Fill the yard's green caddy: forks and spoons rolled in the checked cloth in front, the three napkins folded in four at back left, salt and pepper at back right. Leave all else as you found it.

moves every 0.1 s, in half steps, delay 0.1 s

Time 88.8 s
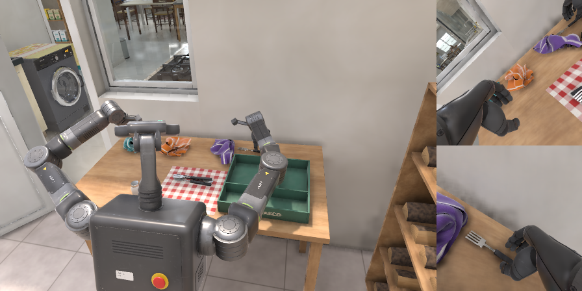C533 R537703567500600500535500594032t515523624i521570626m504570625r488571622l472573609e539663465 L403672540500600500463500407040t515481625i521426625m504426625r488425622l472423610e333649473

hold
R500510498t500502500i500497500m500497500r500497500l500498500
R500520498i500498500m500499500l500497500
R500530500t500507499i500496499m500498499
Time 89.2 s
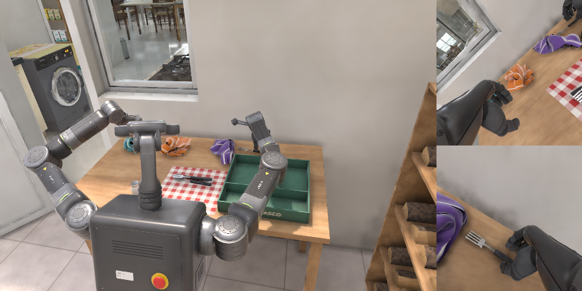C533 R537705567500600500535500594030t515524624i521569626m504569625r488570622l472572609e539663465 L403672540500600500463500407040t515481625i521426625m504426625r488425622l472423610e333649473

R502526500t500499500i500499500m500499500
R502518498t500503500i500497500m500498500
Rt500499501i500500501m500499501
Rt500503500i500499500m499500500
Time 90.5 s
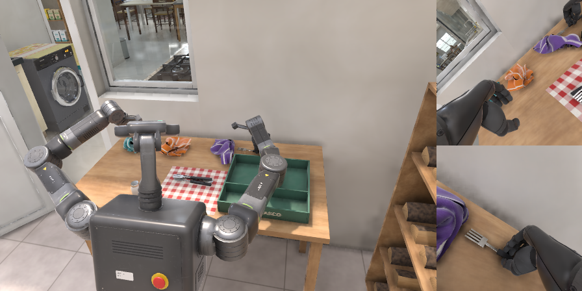C533 R537709567500600500535500594011t515532625i521558627m504559626r488558622l472558610e538666465 L403672540500600500463500407040t515481625i521426625m504426625r488425622l472423610e333649473

Rt501513496i500493498m500499499r500499499
Rt501515496i499493498m500498499r500498499
hold
Rr500499499
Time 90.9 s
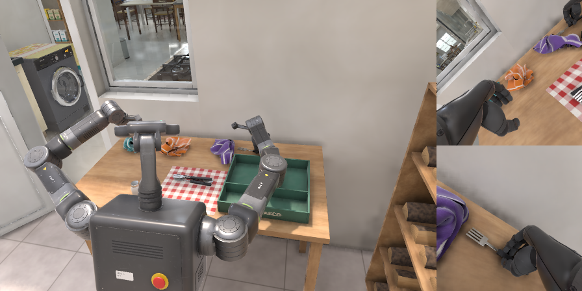C533 R537709567500600500535500594010t515532624i521557626m504558625r487555622l473553610e538666465 L403672540500600500463500407040t515481625i521426625m504426625r488425622l472423610e333649473

Rt501513496r501498499
Ri500492497
hold
hold
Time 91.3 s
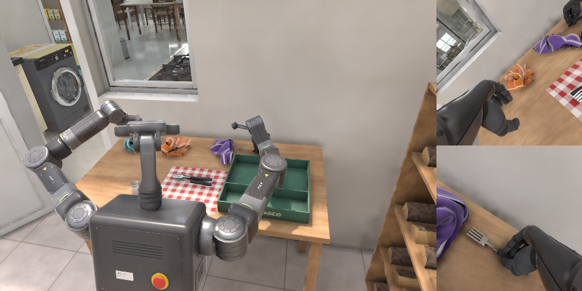C533 R537709567500600500535500594009t515533625i521557626m504558625r488555622l473553610e538666465 L403672540500600500463500407040t515481625i521426625m504426625r488425622l472423610e333649473

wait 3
R502494498
R502490498
R500484496
R500478496
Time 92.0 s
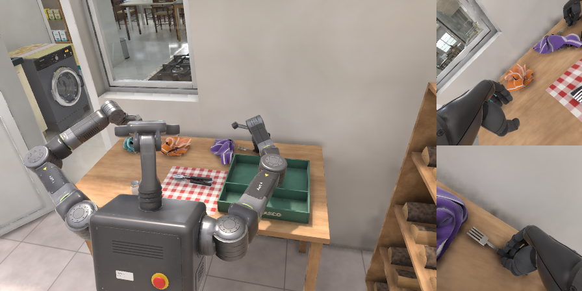C533 R537708567500600500535500594009t515533624i521557626m504558625r488554621l473553610e538666466 L403672540500600500463500407040t515481625i521426625m504426625r488425622l472423610e333649473

R500470496
R498462496r499500500
R493454493
R491446489
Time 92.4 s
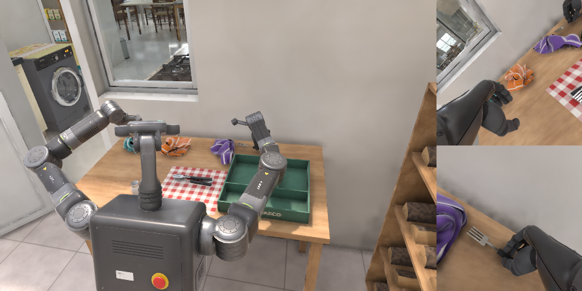C533 R536702567500600500535500594009t515533624i521557626m504558625r487554621l473553610e538663466 L403672540500600500463500407040t515481625i521426625m504426625r488425622l472423610e333649473

R485442483e502468496
R476440478
R465440471500498500500
R455442466
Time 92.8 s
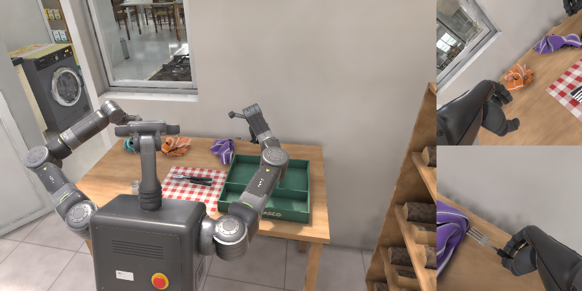C533 R532691563500600500535500594009t515533624i521557626m504558625r487554621l473553610e540657464 L403672540500600500463500407040t515481625i521426625m504426625r488425622l472423610e333649473

R444446459500496500500
R438450453m500497498r501499500
R431460446500496500500
R427466444500496500500e509480489
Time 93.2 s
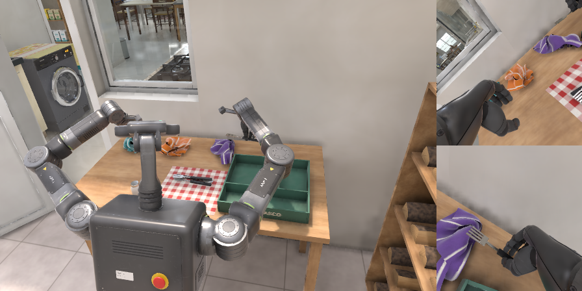C533 R522683556500600500533500594009t515533624i521557626m504558625r487554622l473553610e543654462 L403672540500600500463500407040t515481625i521426625m504426625r488425622l472423610e333649473

R421476440498496500500e505482492
R419482439498496502500e502484496
R416492437498496502500
R419496439500494500500
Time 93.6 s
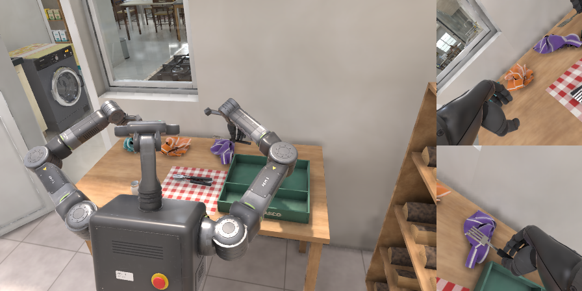C533 R505679544500600500530500595009t515533624i521557626m504557624r488554622l473553610e545650459 L403673540500600500463500407040t515481625i521426625m504426625r488425622l472423610e333649473

R416502437
R416510437498496500500
R419518439498496502500
R423522442498496502500e483502511
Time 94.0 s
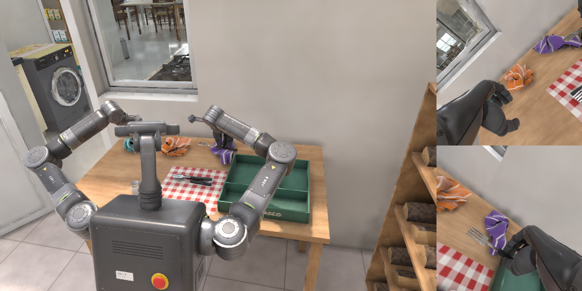C533 R489680532500600500528500596009t515533624i521557626m504557624r488554622l473553610e543650460 L403672540500600500463500407040t515481625i521426625m504426625r488425622l472423610e333649473

R427528446498496500500e479502514
R433532447498496500500e475504516
R438538451500496500500
R442540455500496500500
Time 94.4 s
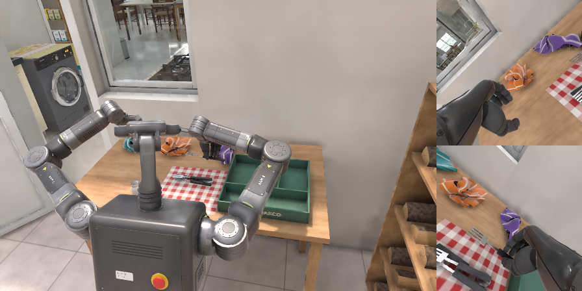C533 R475687522500600500525500597009t515533624i521557626m504557624r488554622l473553610e540650463 L403672540500600500463500407040t515481625i521426625m504426625r488425622l472423610e333649473

R448544460m501498500
R455544464
R463542469500498502500
R470540474
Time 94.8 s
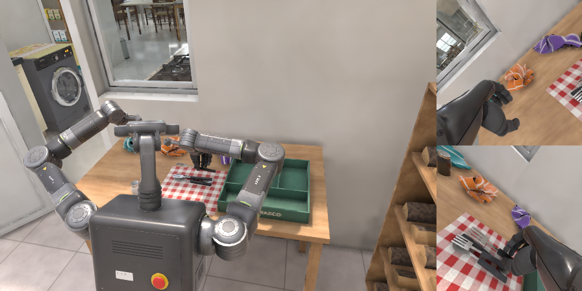C533 R467694516500600500524500597009t515533624i521557626m504558625r488554622l473553610e536653465 L403672540500600500463500407040t515481625i521426625m504426625r488425622l472423610e333649473

R478536482
R483532485
R491518491
hold
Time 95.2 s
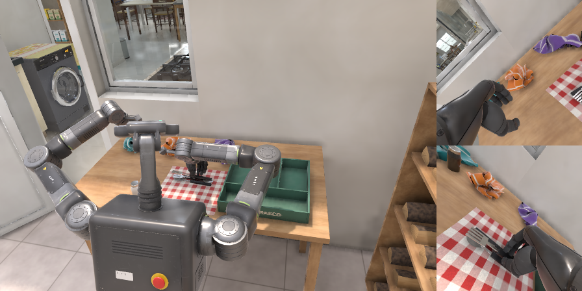C533 R462702513500600500523500597009t515534624i521557626m505558625r488554622l473553610e533658467 L403672540500600500463500407040t515481625i521426625m504426625r488425622l472423610e333649473

hold
R502498498t503512497i499492498r500499499
hold
hold
